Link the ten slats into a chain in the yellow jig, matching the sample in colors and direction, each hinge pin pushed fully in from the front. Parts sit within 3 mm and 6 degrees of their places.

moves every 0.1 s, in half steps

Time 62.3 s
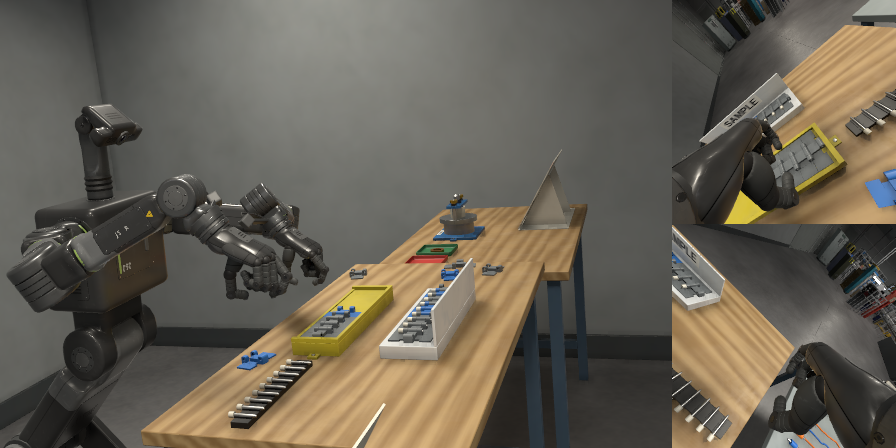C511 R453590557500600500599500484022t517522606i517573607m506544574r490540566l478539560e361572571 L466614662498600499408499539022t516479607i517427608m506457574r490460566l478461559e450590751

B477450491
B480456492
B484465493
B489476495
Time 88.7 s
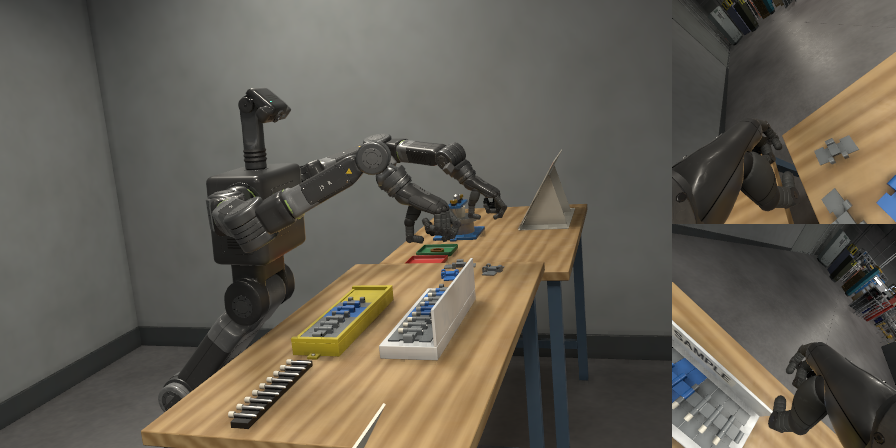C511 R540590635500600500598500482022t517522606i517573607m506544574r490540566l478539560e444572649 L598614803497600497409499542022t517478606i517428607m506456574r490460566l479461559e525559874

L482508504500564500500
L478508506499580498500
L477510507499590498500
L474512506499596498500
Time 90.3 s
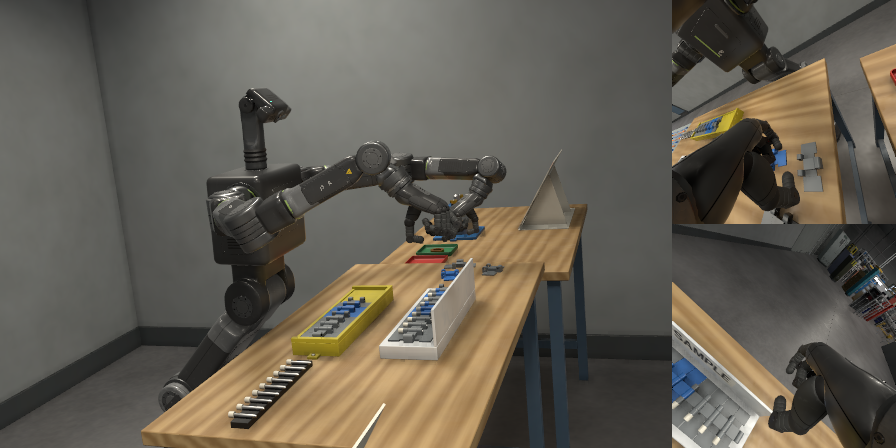C511 R540590635500600500598500482022t517522606i517573607m506544574r490540566l478539560e444572649 L578625806500600500599500517022t517478606i517428607m506456574r490460566l479461559e538573844

L478550506502576499500e506498471
L487564504500546500500e501516484
L494558505500522500500
L499530503
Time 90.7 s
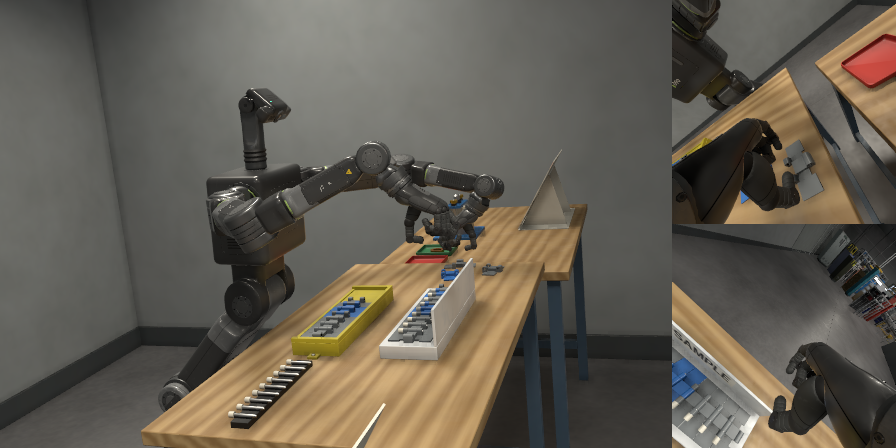C511 R540590635500600500598500482022t517522606i517573607m506544574r490540566l478539560e444572649 L576637806500600500597500477022t517478606i517428607m506456574r490460566l479461559e539575841

L499508503
hold
hold
L499498503
hold
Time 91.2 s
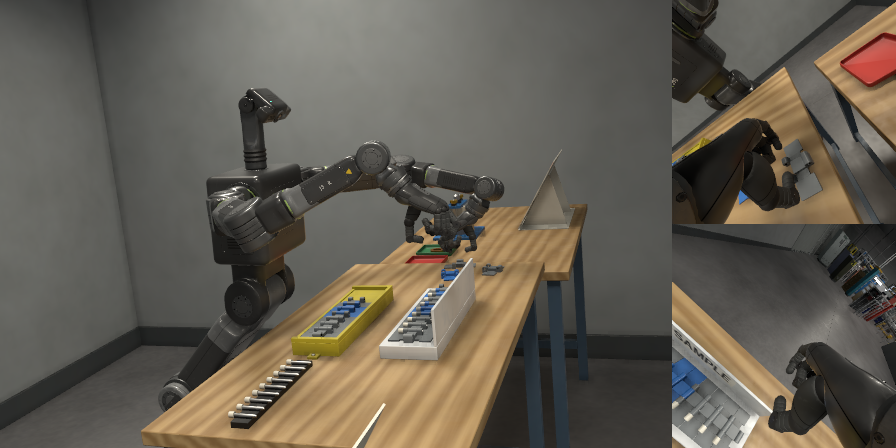C511 R539590635500600500598500482022t517522606i517573607m506544574r490540566l478539560e444572649 L576638806500600500597500478022t517478606i517428607m506456574r490460566l479461559e539575840

hold
L499518503
L497538504
L497548504
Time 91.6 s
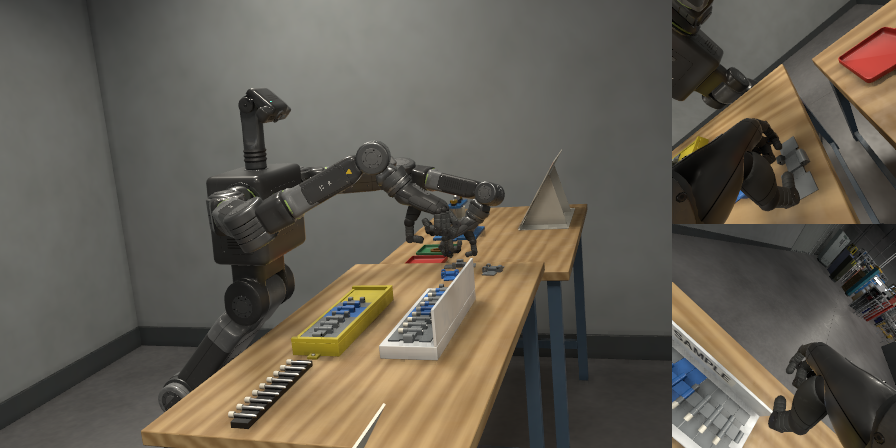C511 R540590635500600500598500482022t517522606i517573607m506544574r490540566l478539560e444572649 L576643807500600500597500478022t517478606i517428607m506456574r490460566l479461559e539578840

L498542501t500497500i500502500
L498526501t500495500i500505500
L498514501500500500500
Li500505500
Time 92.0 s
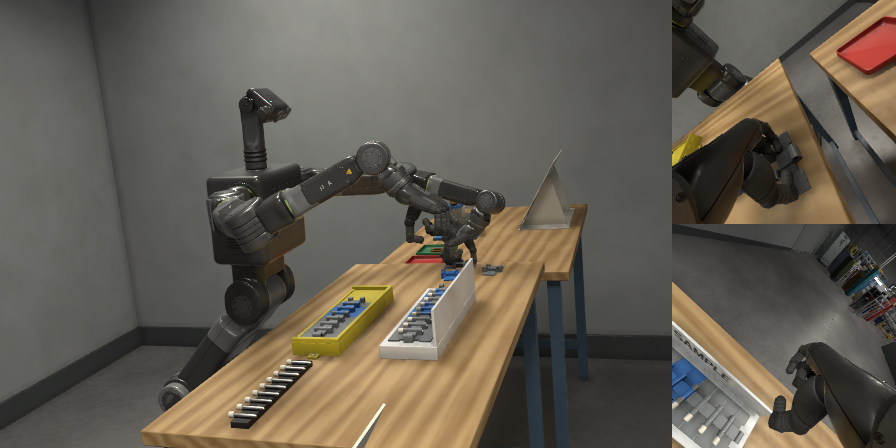C511 R540590635500600500598500482022t517522606i517573607m506544574r490540566l478539560e444572649 L576648807500600500598500478015t517474606i517432607m506456574r490460566l479461559e539581839

Li500505500
Lt500499500
Lt500498500i500504500
Lt500497500i500504500
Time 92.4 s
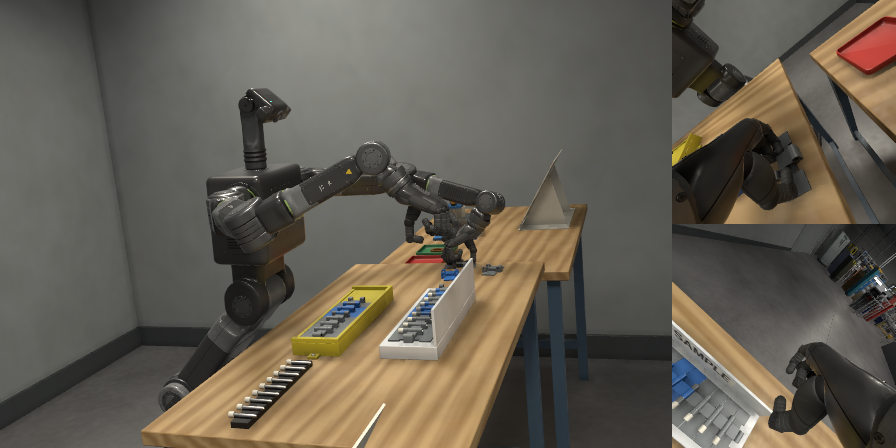C511 R540590635500600500598500482022t517522606i517573607m506544574r490540566l478539560e444572649 L576648807500600500597500478011t517472606i518437607m506456574r490460566l479461559e539581838

Lt500496500i500504501
Lt500499500i500500501
Lt500498499i500502499m500500499r500500499
Lt501495497i501505497m500500497r500500497l500500498
L499486503500498500500t501493497i501507497l501500497
L496462502m500500497r500500497
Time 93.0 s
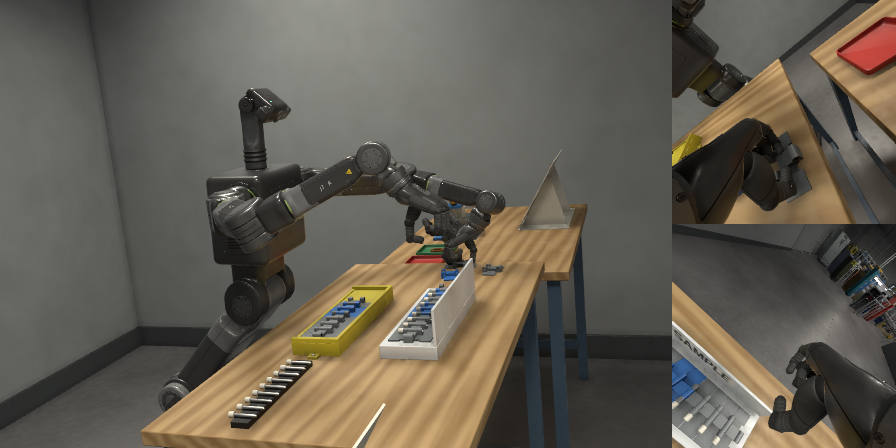C511 R540590635500600500598500482022t517522606i517573607m506544574r490540566l478539560e444572649 L576648807500600500598500478008t517470606i518438607m506456572r490460564l479461558e539581839

L486432489500486500500t501493497i502509496m500500497r500500497l501499498e500464518
L466414465500466500500m500500497r500500497l500500498e497454530
L446422442500440500500t500493497m500500497r500500497l500500498e494462543
L430454423500422500500e488482554
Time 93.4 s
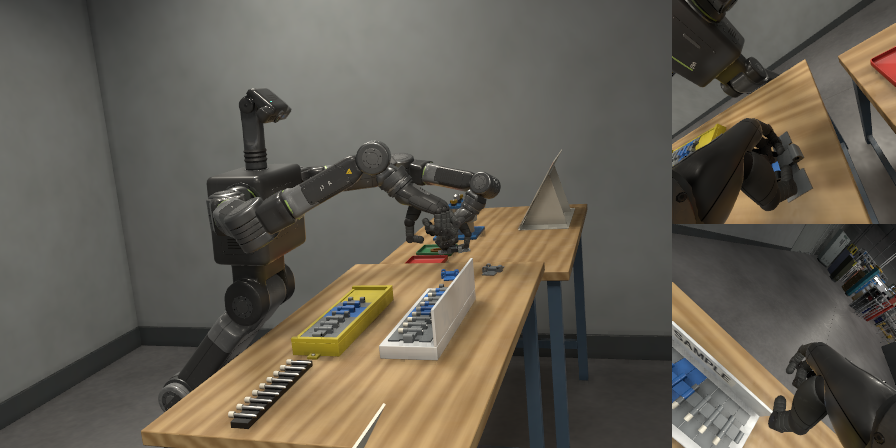C511 R540590635500600500598500482022t517522606i517573607m506544574r490540566l478539560e444572649 L570633800500600501600500500008t518470606i519438608m506456568r490460560l479460555e538573845

R499498503 L420482412498410501500m500500497r500499497l500499498e485496562
L416496407498404501500e484498563
L416496407498404501500m500500497l500499498e483494557
L415496405498404501500m500500497r499499498l500499498e483488548
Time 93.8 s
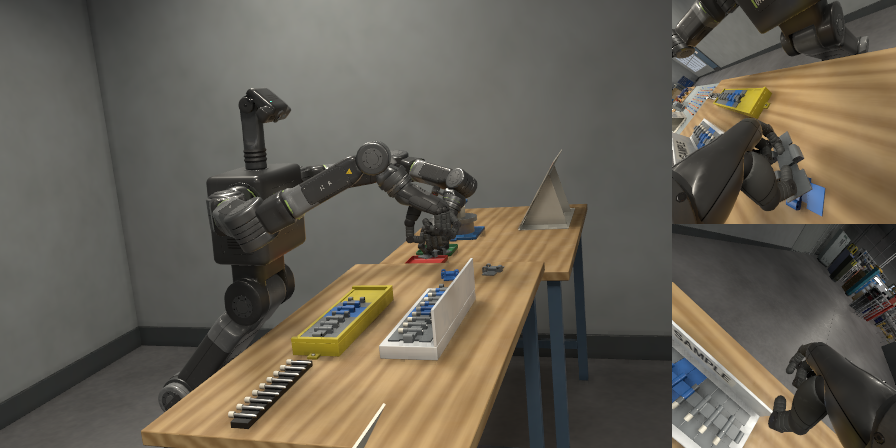C511 R540590635500600500598500482022t517522606i517573607m506544574r490540566l478539560e444572649 L556631784500600501585499553008t518470607i519438608m506456566r490459558l479459553e535572857

L418498411497408499500e487480533
L425498418497416499500e493462512
L434498427496424500500m500499499r500498499e497444490
L444498438496436500500e499438479
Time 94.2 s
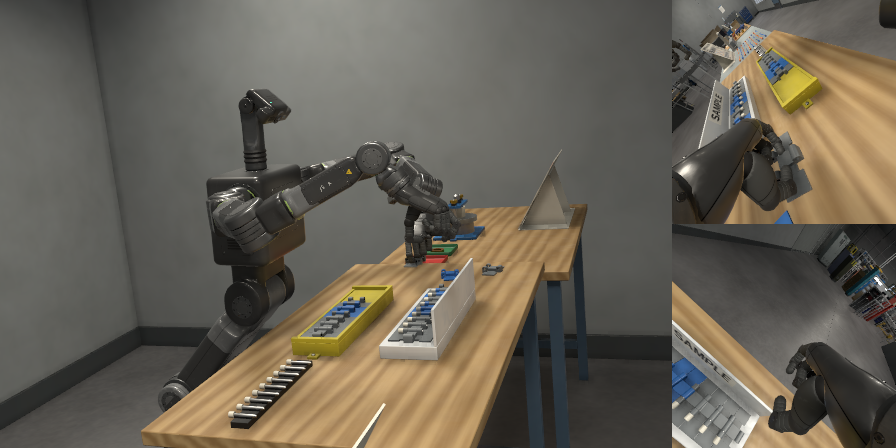C511 R539590635500600500598500482022t517522606i517573607m506544574r490540566l478539560e445572649 L539632765500600502533498594008t518470607i519438608m506456563r490458556l478458551e534564859

L454496451496450500500e500440467
L462500458497458499500e500440453
L464498462499460498500
L462496463500460500500e498448445
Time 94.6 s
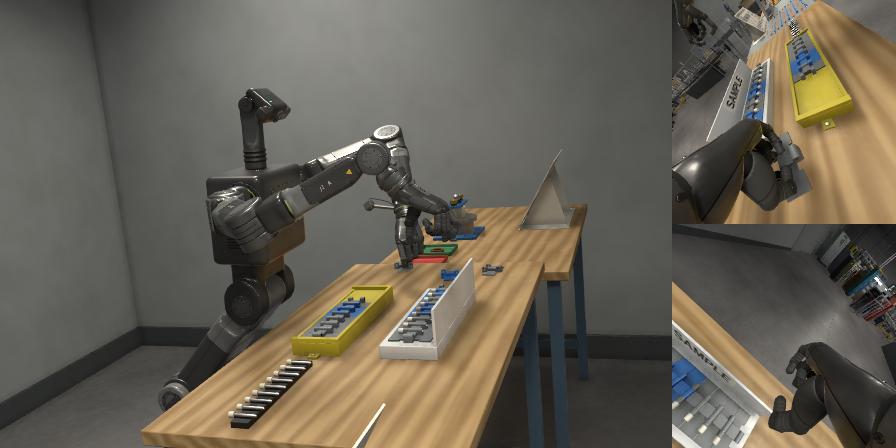C511 R540590635500600500598500482022t517522606i517573607m506544574r490540566l478539560e445572649 L531631756500600501502499600008t518470607i519438608m506455562r490457556l478458551e533551851

L459498460498458501500e507492450
L458498458498456501500e517530456
L461498456498454501500e521550452
L461496455499450498500e523558440
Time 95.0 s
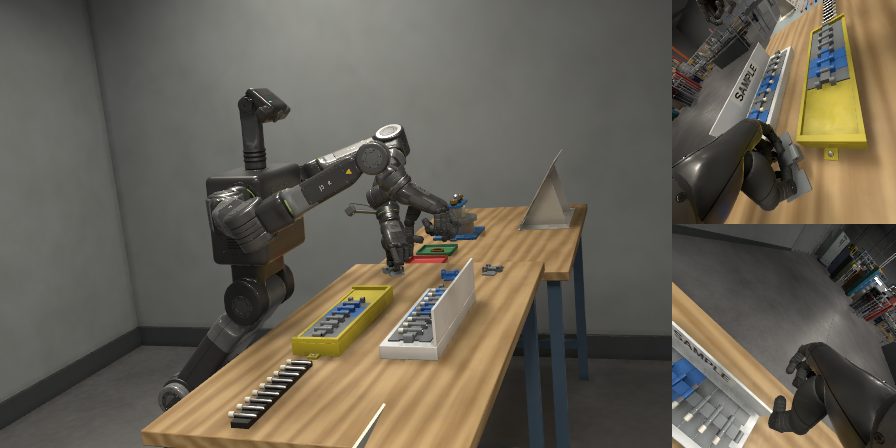C511 R540590635500600500598500482022t517522606i517573607m506544574r490540566l478539560e445572649 L523631747499600501472499596008t518470607i519438608m506455562r490457556l478458551e536554841

Re503504501 L447498439499436498500e518556394
L429498421500420500500e501538340
L419494408499410498500e475516299
L419498408499408498500e451532295
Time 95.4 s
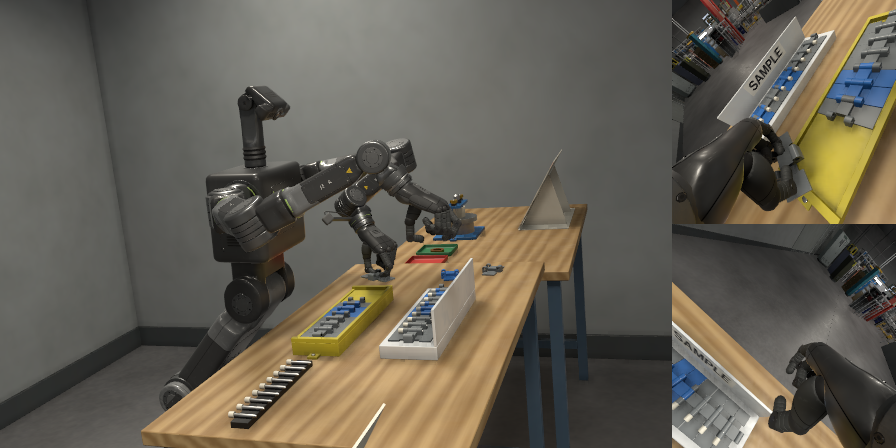C511 R540590635500600500598500482022t517522606i517573607m506544574r490540566l478539560e444571649 L510631732499600500428499570008t518470607i519438608m506455562r490457556l478458551e536561813

L431510429499424498500e448562339
L450512451500446500500e455578391
L472518478500470500500e472568442
L488514494e486548476
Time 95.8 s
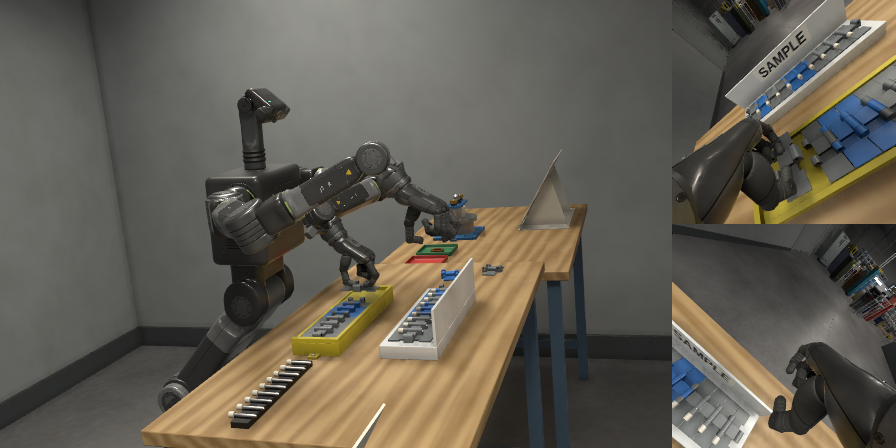C511 R539590635500600500598500482022t517522606i517573607m506544574r490540566l478539560e445572649 L499634720499600500407499536008t518470607i519438608m506455562r490457556l478458551e528575789

L498504501
L499502503
hold
hold
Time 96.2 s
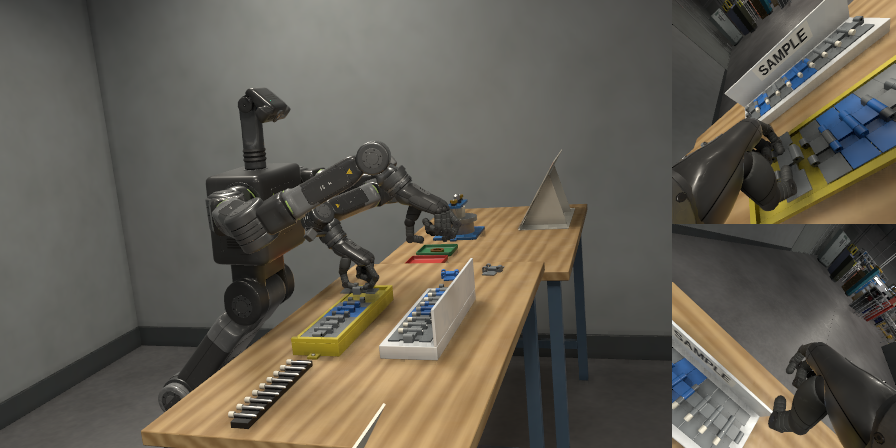C511 R540590635500600500598500482022t517522606i517573607m506544574r490540566l478539560e445572649 L499635720500600500406500535008t518470607i519438608m506455562r490457556l478458551e527577789

hold
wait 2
L500498504
hold
hold
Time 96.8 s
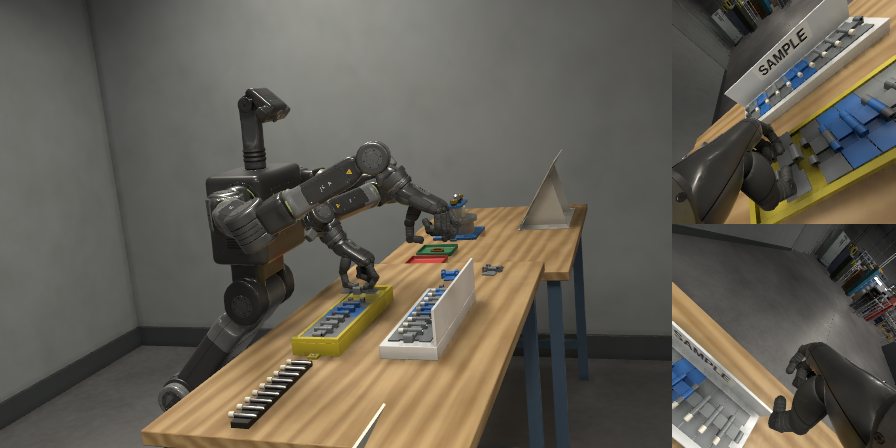C511 R540590635500600500598500482022t517522606i517573607m506544574r490540566l478539560e445572649 L499635720500600500406500535008t518470607i519438608m506455562r490457556l478458551e527577789

hold
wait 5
L498508505497498499500e500516500
L496516506e501528502
L496520506497500499500e499534503
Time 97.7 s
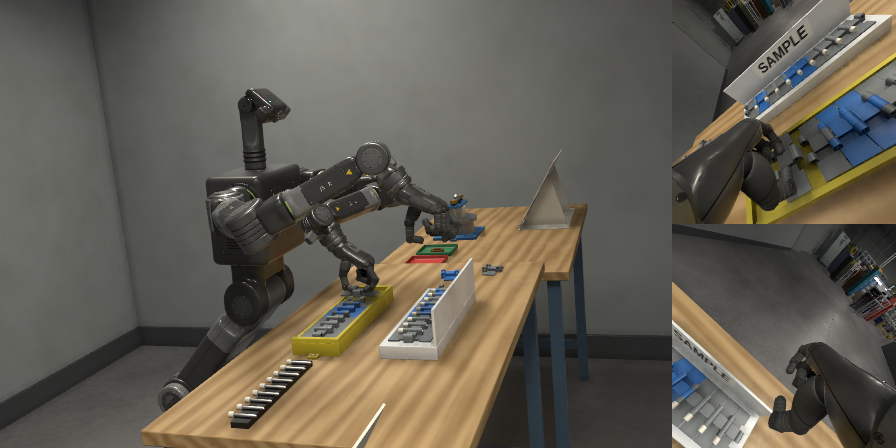C511 R540590635500600500598500482022t517522606i517573607m506544574r490540566l478539560e445572649 L499637721500600499406501534008t518470607i519438608m506455562r490457556l478458551e527580789

L499514503e499530503
L503508501e499526503
L504504500e499524503
L504502498e496524500
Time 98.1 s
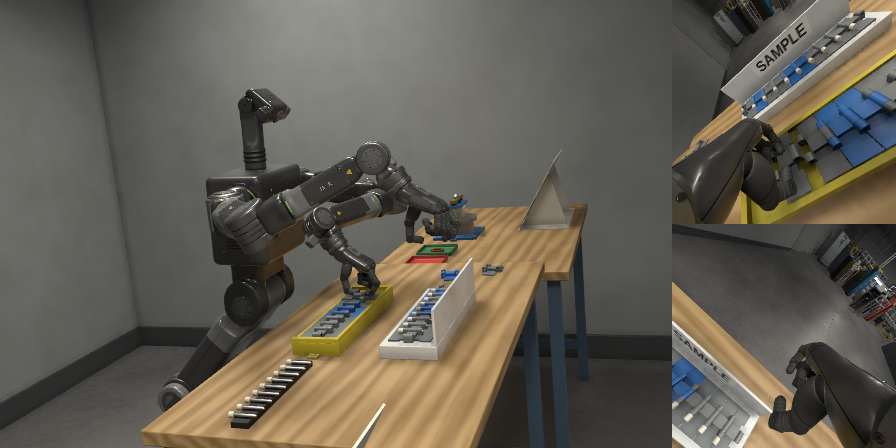C511 R540590635500600500598500482022t517522606i517573607m506544574r490540566l478539560e445572649 L500639720500600498406501535009t518470607i519438608m506455562r490457556l478458551e527585790

L501504497e495522498
L498504492
L497502488501500502500
L496500487502502504500
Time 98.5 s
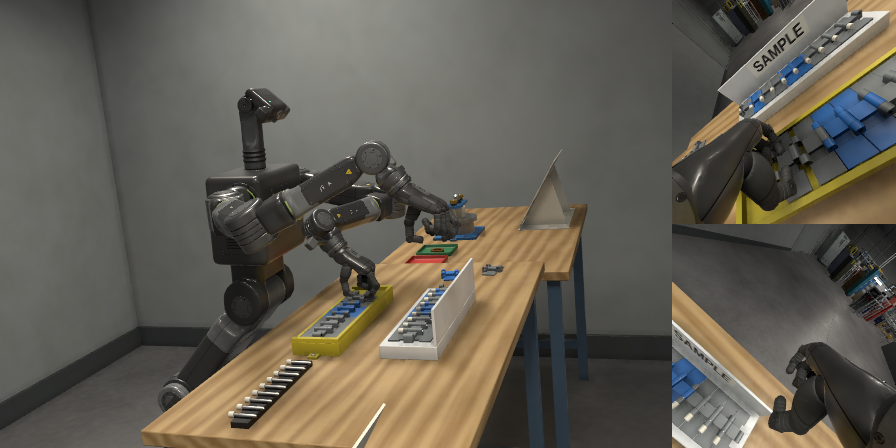C511 R539590635500600500598500482022t517522606i517573607m506544574r490540566l478539560e445572649 L499640719500600499406500535009t518470607i519438608m506455562r490457556l478458551e526588789

L497498488t500494497i500506497
L497498493499502503500t500498499i500502499
L497500495t500501500i500499500
L501500497500502500500t500502500
